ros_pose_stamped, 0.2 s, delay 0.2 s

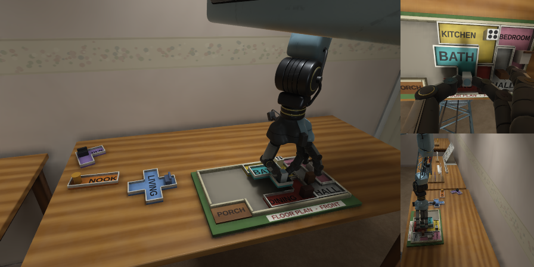R 456 -99 85, 0 -6 -100, -3 -100 6, 15, tips 0 -21 175, 30 95 176, 0 18 176, -30 95 176. Camera -4 286 491, 85 -24 -47, -27 -96 1
pose: {position: {x: 0.4559, y: -0.0986, z: 0.0851}, orientation: {x: 0.999, y: -0.017, z: 0.003, w: 0.030}}
gripper: {position: 0.0149}
thumb: {thumb_x: 0.0000, thumb_y: -0.0207, thumb_z: 0.1745}
index: {index_x: 0.0303, index_y: 0.0948, index_z: 0.1765}
middle: {middle_x: 0.0000, middle_y: 0.0175, middle_z: 0.1763}
ring: {ring_x: -0.0303, ring_y: 0.0950, ring_z: 0.1757}

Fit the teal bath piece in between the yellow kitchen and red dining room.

pose: {position: {x: 0.4570, y: -0.1002, z: 0.0818}, orientation: {x: 0.999, y: -0.014, z: 0.005, w: 0.032}}
gripper: {position: 0.0003}
thumb: {thumb_x: 0.0000, thumb_y: 0.0069, thumb_z: 0.1610}
index: {index_x: 0.0303, index_y: 0.0947, index_z: 0.1765}
middle: {middle_x: 0.0000, middle_y: -0.0215, middle_z: 0.1544}
ring: {ring_x: -0.0303, ring_y: 0.0953, ring_z: 0.1761}
